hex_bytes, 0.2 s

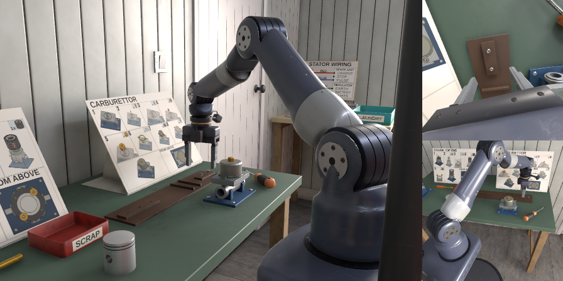R -32 324 1175, -1 100 0, 93 1 -37, 75. Base. Camera 382, 0 21 98, 100 0 0

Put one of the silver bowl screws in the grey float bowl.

80B7FF8477EC7FB812528800800800
